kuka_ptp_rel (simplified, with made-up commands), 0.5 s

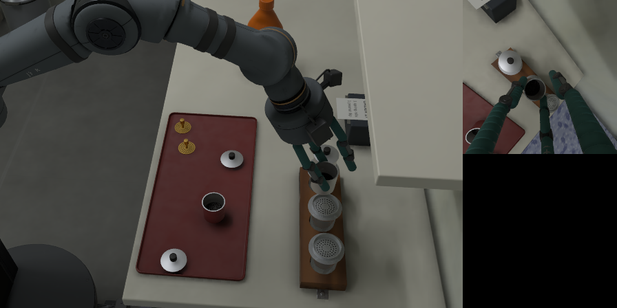R joints 22 -28 55 63 -13 41 86, 812 -9 175, 44 2 -90, 90 1 44, 55. Torso joints 815. Camera 673 -662 979, -5 64 -76, 100 7 0

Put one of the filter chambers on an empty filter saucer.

PTP_REL {A1 0.91, A2 0.29, A3 4.00, A4 -2.97, A5 -0.40, A6 -1.40, A7 2.41}
GRIP(15.3)
